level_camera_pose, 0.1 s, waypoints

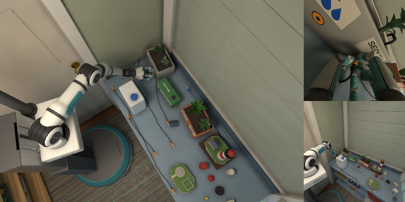R -50 1428 711, 88 43 18, 23 -6 -97, 7, tips 0 -12 146, 16 -5 143, 4 11 145, -8 7 144, -9 -5 145. Base. Camera 1474, -4 95 32, 100 4 0
R488857428588543518523494403007t500500500i500500500m500500500r500500500l500500500 B500500500

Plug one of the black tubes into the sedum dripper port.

R486858426588544517522494403008t500520487i481506487m487477480r515483482l522510482
